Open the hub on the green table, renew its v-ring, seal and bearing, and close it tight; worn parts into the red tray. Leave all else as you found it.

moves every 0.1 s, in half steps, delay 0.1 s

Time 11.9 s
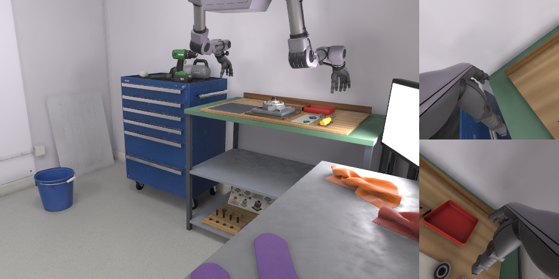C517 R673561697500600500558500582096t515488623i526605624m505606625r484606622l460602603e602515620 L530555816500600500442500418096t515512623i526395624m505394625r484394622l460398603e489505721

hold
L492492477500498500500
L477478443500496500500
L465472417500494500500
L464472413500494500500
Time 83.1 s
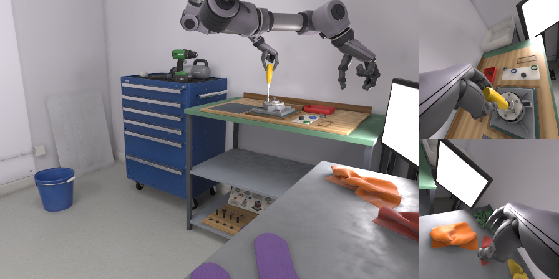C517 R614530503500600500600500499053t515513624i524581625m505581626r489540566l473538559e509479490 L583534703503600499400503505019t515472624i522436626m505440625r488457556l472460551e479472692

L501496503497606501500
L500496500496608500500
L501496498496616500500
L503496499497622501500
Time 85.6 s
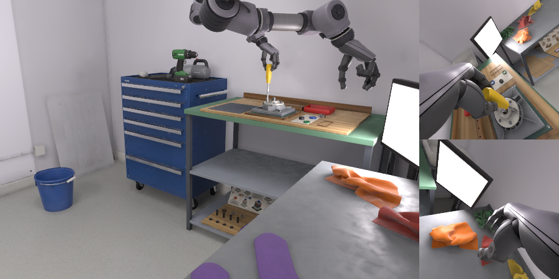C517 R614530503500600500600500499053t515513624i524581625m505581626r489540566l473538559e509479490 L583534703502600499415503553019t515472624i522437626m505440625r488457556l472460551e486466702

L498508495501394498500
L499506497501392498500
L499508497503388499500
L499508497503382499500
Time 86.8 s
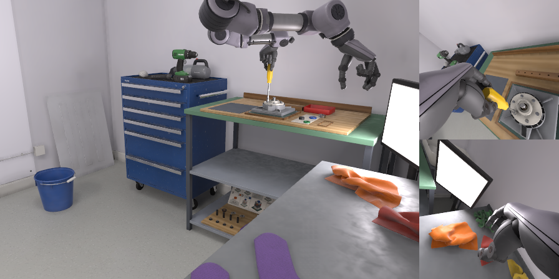C517 R614530503500600500600500499053t515513624i524581625m505581626r489540566l473538559e509480490 L583534703500600503539503408019t515472624i522437626m505440625r488457556l472460551e516491651

L496496498500490504500
L498496499499556502500
L500498500500600500500
L498500499500620500500
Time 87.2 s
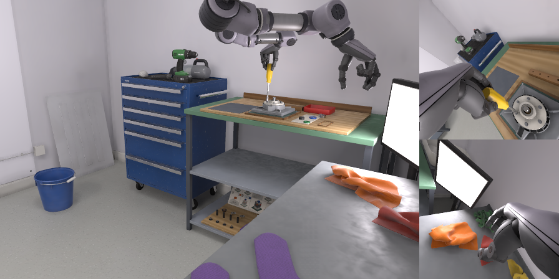C517 R614530503500600500600500499053t515513624i524581625m505581626r489540566l473538559e509480490 L583533703498600503548503412019t515472624i522437626m505440625r488457556l472460551e519491651

L500498500501624498500
L502496501501620498500
L500498500501622498500
L500498500499624497500
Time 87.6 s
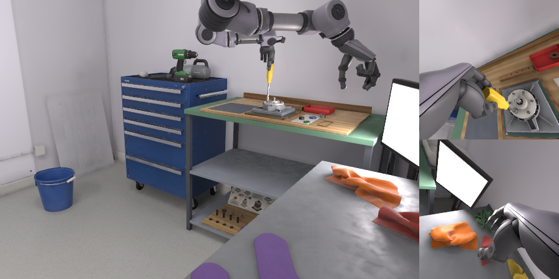C517 R614530503500600500600500499053t515513624i524581625m505581626r489540566l473538559e509479490 L583533703500600503464503407019t515472624i522437626m505440625r488457556l472460551e495491655

L500496500499622497500
L500496500497618497500
L500496500497614497500
L500496500496608498500
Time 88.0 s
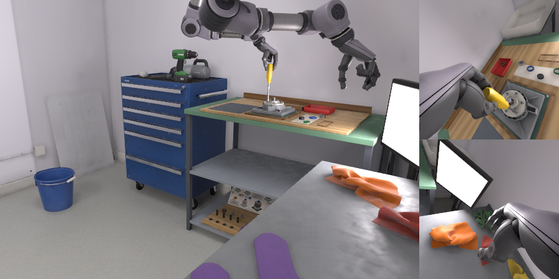C517 R614530503500600500600500499053t515513624i524581625m505581626r489540566l473538559e509479490 L583534703503600502405503470019t515472624i522437626m505440625r488457556l472460551e479480679

L500498500498604499500
L501498503498602499500
L501498503497604501500
L499496502496608500500
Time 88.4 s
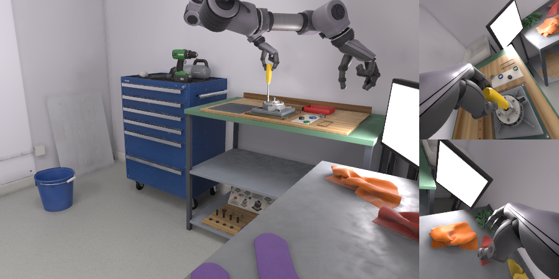C517 R614530503500600500600500499053t515513624i524581625m505581626r489540566l473538559e509479490 L583534703503600500411503545019t516472624i522437626m505440625r488457556l472460551e483466701

L500496500496616500500
L502496501497620501500
L503496499497624501500
L501496498499604502500
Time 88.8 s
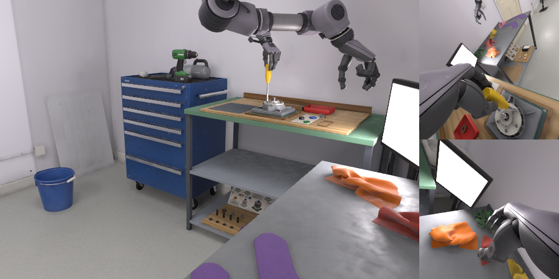C517 R614530503500600500600500499053t515513624i524581625m505581626r489540566l473538559e509480490 L582534703502600497472503596019t516472624i522437626m505440625r488457556l472460551e505471700

L502496496498558504500
hold
hold
hold
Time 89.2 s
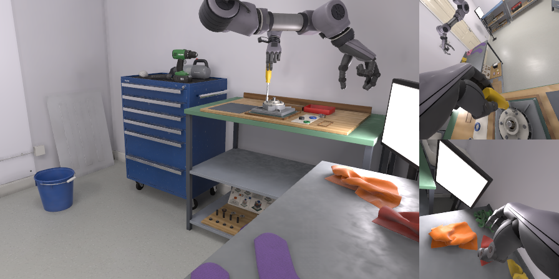C517 R614530503500600500600500499053t515513624i524581625m505581626r489540566l473538559e509480490 L582533703500600496520504598019t516472624i522437626m505440625r488457556l472460551e520475693

hold
L499502502500500500500
L499504502499500497500
L498506499
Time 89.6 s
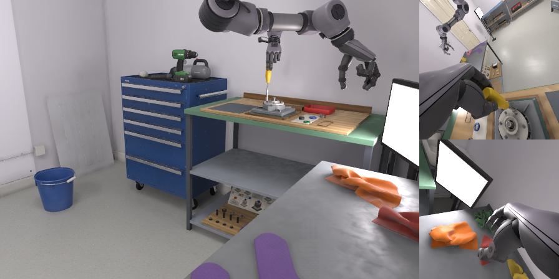C517 R614530503500600500600500499053t515513624i524581625m505581626r489540566l473538559e509479490 L582533703499600496520504598019t516472624i522437626m505440625r488457556l472460551e521475693

L496506498498492499500
L498508499500450500500
L498508499500404500500
L494508499500382500500
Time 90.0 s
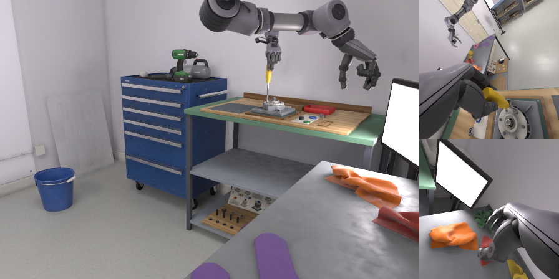C517 R615530503500600500600500499053t515513624i524581625m505581626r489540566l473538559e509479490 L583534703501600496496504600019t515472624i522437626m505440625r488457556l472460551e516474695

L496508498501378498500
L497508497499382497500
L497508497499390497500
L498508495499396497500
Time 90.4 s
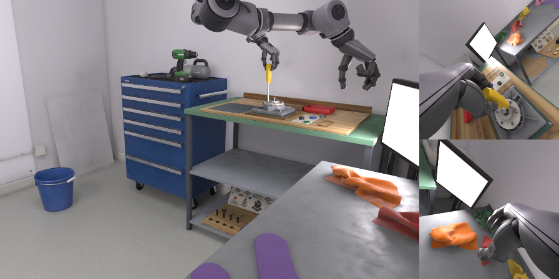C517 R614530503500600500600500499053t515513624i524581625m505581626r489540566l473538559e509479490 L583534703503600499422503562019t515472624i522437626m505440625r488457556l472460551e490466703

L499508493499396497500
L498508495501396498500
L499508497501392498500
L499508497503388499500
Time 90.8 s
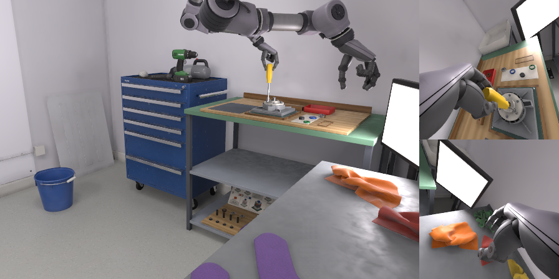C517 R614530503500600500600500499053t515513624i524581625m505581626r489540566l473538559e509479490 L583534703504600501400504491019t515472624i522437626m505440625r488457556l472460551e478473690

L499508497502384501500
L499508497502378501500
L501508498502378501500
L499508497502376501500
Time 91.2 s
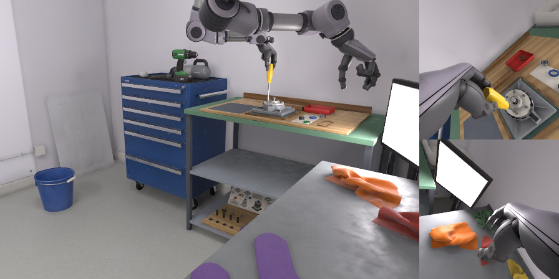C517 R614530503500600500600500499053t515513624i524581625m505581626r489540566l473538559e509480490 L583534703502600504440504420019t515472624i522437626m505440625r488457556l472460551e486488663

L499508497502374501500
L499508497501376503500
L499508497501376503500
L496506498500390504500
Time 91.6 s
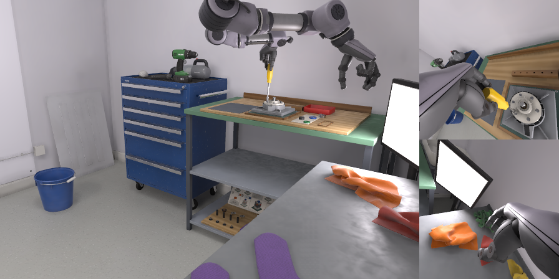C517 R614530503500600500600500499053t515513624i524581625m505581626r489540566l473538559e509480490 L583533703499600503526504404019t515472624i522437626m505440625r488457556l472460551e510492651

L497506497500432504500
hold
hold
hold
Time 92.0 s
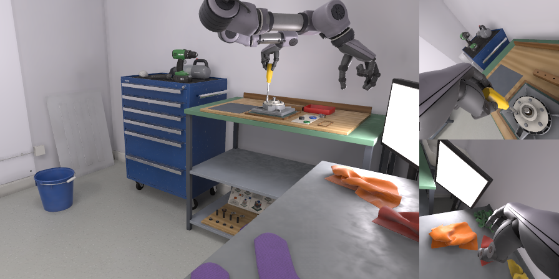C517 R614530503500600500600500499053t515513624i524581625m505581626r489540566l473538559e509480490 L583533703496600503562505422019t515472624i522437626m505440625r488457556l472460551e524490653

L498500499
L498496499500508500500
L500496500500548500500
L501498498500594500500
L497500497500616500500
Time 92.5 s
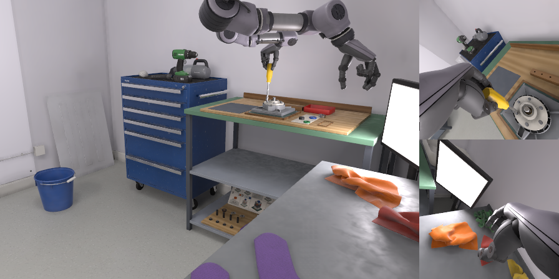C517 R614530503500600500600500499053t515513624i524581625m505581626r489540566l473538559e509480490 L583533703496600503551504414019t516472624i522437626m505440625r488457556l472460551e521491652

L498498499500620500500
L501496503501624498500
L500498500501624498500
L500498500499622497500
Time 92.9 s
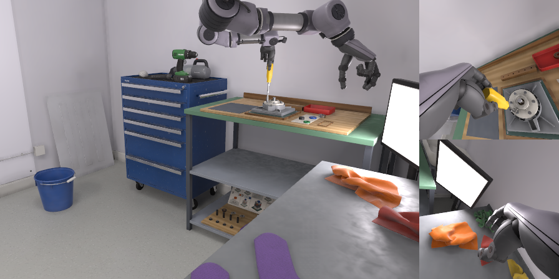C517 R614530503500600500600500499053t515513624i524581625m505581626r489540566l473538559e509479490 L583533703499600505467504406019t516472624i522437626m505440625r488457556l472460551e497491654

L500498500499622497500
L500496500499618497500
L498496499497614497500
L500496500496610498500
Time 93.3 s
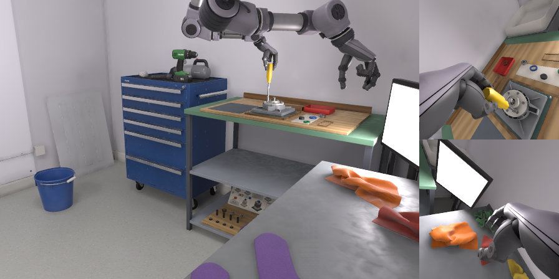C517 R614530503500600500600500499053t515513624i524581625m505581626r489540566l473538559e509479490 L583533703502600504406504465019t516472624i522437626m505440625r488457556l472460551e479481677

L499498502496604498500
L501498503498602499500
L499498502497602501500
L500496500497602501500
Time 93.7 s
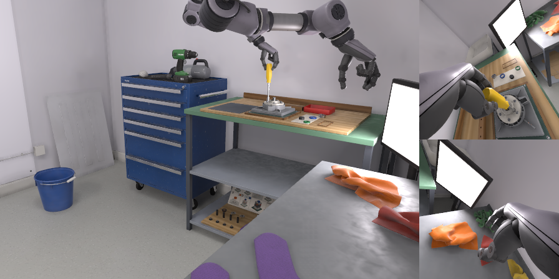C517 R614530503500600500600500499053t515513624i524581625m505581626r489540566l473538559e509479490 L583533703504600501409503541019t516472624i522437626m505441625r488457556l472460551e482466700

L500496500496610500500
L502496501496620500500
L502496501497622501500
L501496498499614502500
